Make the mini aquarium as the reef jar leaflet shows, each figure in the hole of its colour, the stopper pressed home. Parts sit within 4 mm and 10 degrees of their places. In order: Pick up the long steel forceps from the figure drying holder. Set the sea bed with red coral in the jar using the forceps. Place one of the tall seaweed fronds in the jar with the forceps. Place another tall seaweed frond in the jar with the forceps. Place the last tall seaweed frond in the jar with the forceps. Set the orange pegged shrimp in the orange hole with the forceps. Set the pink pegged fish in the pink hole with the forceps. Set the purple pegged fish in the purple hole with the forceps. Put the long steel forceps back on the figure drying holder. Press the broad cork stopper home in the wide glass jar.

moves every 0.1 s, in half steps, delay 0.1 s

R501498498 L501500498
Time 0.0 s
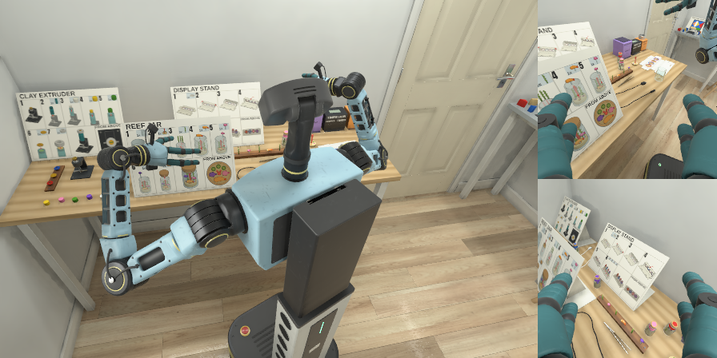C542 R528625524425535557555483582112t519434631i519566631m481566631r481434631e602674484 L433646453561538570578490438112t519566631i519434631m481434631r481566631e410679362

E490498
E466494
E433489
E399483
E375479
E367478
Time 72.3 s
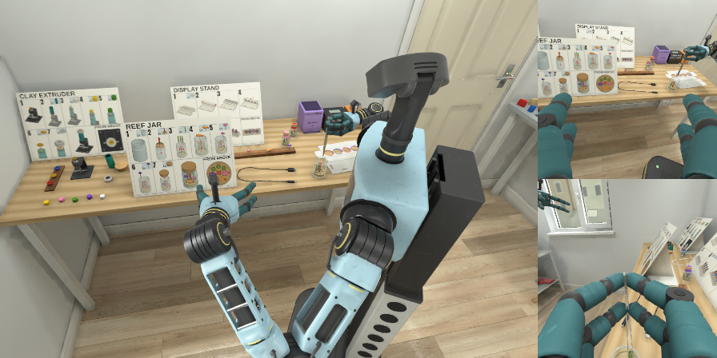C542 R564666524409510460460504592000t519491630i519505630m481508631r481492631e630680473 L475631391504538592600490500112t519566631i519434631m481434631r481566631e515664305

hold
hold
R500500500
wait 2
R503520496
R505540493
R505562493
R503570494e503500484
R503568496500500498500e514492489
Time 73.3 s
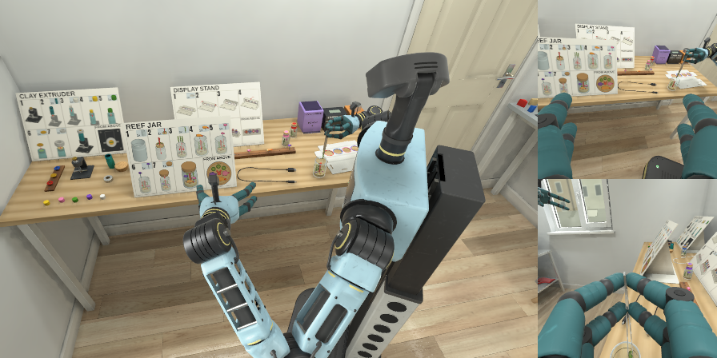C542 R564671523409510460460504592000t519491630i519505630m481508631r481492631e629680472 L475631391504538592600490500112t519566631i519434631m481434631r481566631e515664305

R501560496e516490493
R501550496
R500538498
R500528498
hold
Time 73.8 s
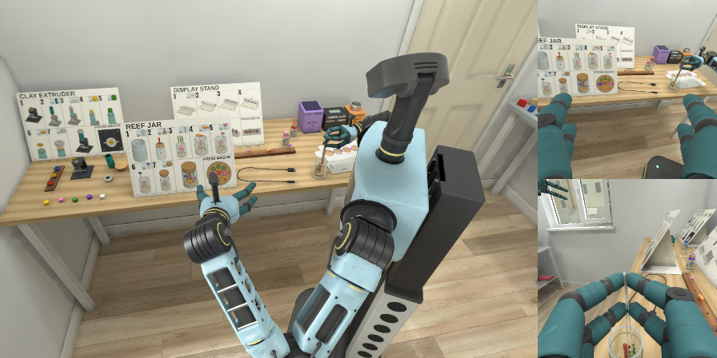C542 R564682522409510460460504591000t519491630i519505630m481508631r481492631e630680470 L475631391504538592600490500112t519566631i519434631m481434631r481566631e515664305

R502510500
hold
hold
hold
hold
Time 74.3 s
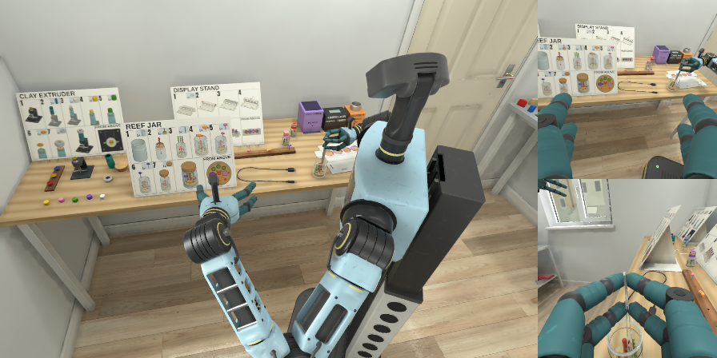C542 R564685523409511460460504592000t519491630i519505630m481508631r481492631e630680470 L475631391504538592600490500112t519566631i519434631m481434631r481566631e515664305

R500500498
hold
R500502498
R500504498
R500506498
R500506498
R500506500
R500508500
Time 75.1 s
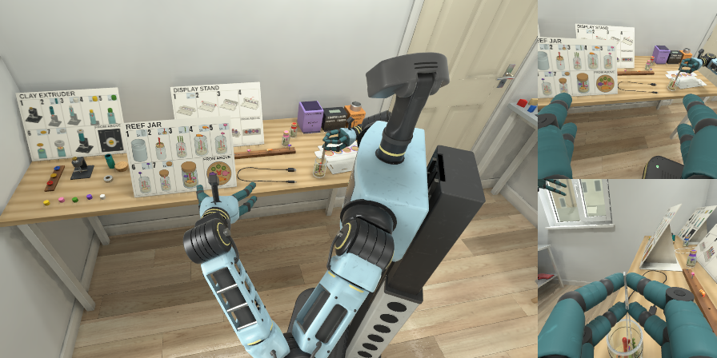C542 R564686522409511460460504592000t519491630i519505630m481508631r481492631e630680470 L475631391504538592600490500112t519566631i519434631m481434631r481566631e515664305

R500508500
R502510500t500505497i500489494m500489495r500513493
hold
hold
hold
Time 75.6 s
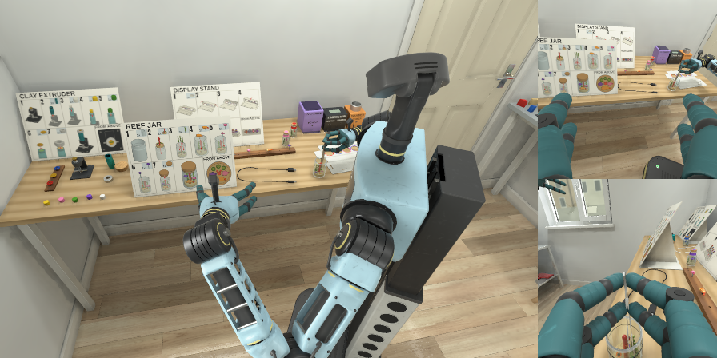C542 R564687523409511460460504592000t518491630i519504630m481508631r481493630e630680470 L475631391504538592600490500112t519566631i519434631m481434631r481566631e515664305

R500500498
hold
hold
hold
Rt500504499i500493497m500492497r500509495
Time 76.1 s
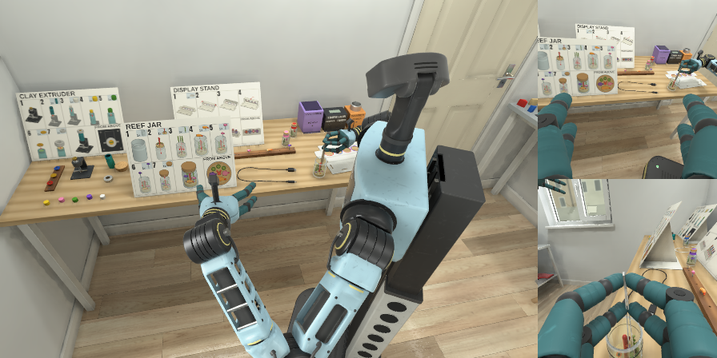C542 R564687522409511460460504592000t518491630i519504630m481508631r481493630e630680470 L475631391504538592600490500112t519566631i519434631m481434631r481566631e515664305

Rt500502500i500496498m500495498r500507497
Rt500501500i500497499m500496499r500505498
Rt500501500i500498499m500497499r500504498
Ri500499500m500498499r500503499
Rt500501500r500502499
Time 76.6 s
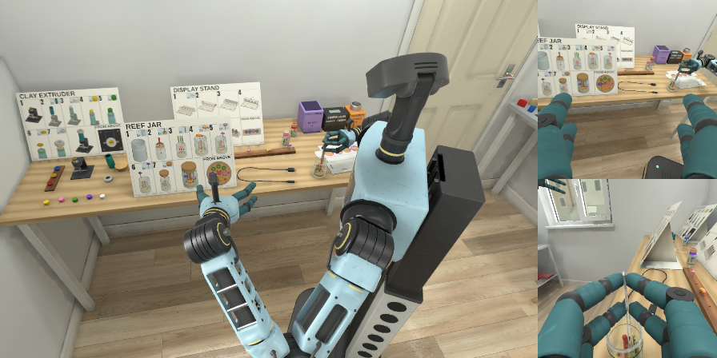C542 R564687522409511460460504592000t518490631i519505630m481508631r481492630e630680470 L475631391504538592600490500112t519566631i519434631m481434631r481566631e515664305

Ri500499500m500498499
hold
hold
R502488500t500500499i500499500m500498500r500502500
R502474500
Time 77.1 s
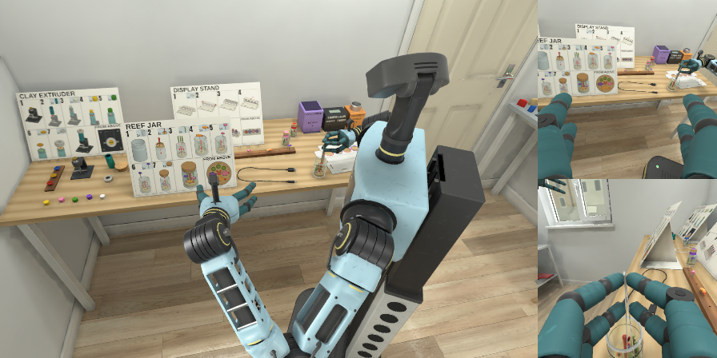C542 R564687522409511460460504592000t518490631i519506631m481509631r481491631e630680470 L475631391504538592600490500112t519566631i519434631m481434631r481566631e515664305

R502444500i500499499
R500418500m500498499
R490412508500502502500t500500501
R473420521500504502500
R441444540500508502500r500502499
